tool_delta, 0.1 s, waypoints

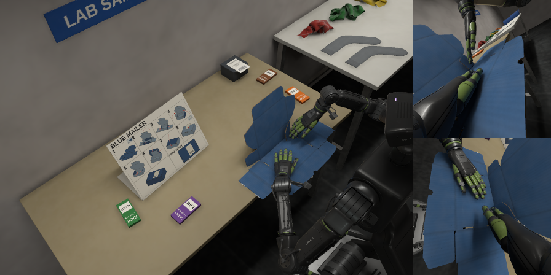R 423 1293 1116, 30 96 -1, -95 29 -10, 29, tips 55 104 74, 27 143 96, 5 153 102, -18 145 97, -39 123 85. L 282 1384 956, 12 92 36, -17 38 -91, 30, tips 56 -104 75, 27 -144 97, 4 -153 102, -18 -145 97, -40 -124 84. Base. Camera 2186, -5 76 65, 100 7 0

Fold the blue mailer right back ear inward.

R498500500500500500499t500500500i501500501m500500500r499502499l500500500 L500512515489503499485t501500500i500500501m498519516r500512511l500501500 B500500500
